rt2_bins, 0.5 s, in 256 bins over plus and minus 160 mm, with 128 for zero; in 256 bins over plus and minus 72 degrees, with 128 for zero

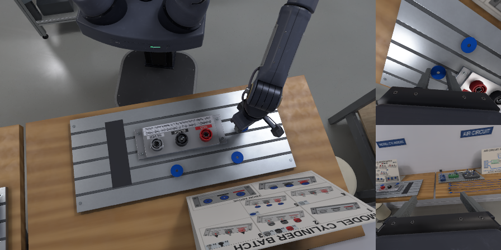R 237 -497 274, 91 30 -30, 31 -95 -2, 110. L 454 386 39, 0 0 -100, 64 -77 0, 38. Base. Camera 759 202 876, -32 1 -95, -10 99 4

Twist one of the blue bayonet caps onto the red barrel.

0 128 128 128 128 128 128 0 139 60 144 128 128 124 188 128 128 128
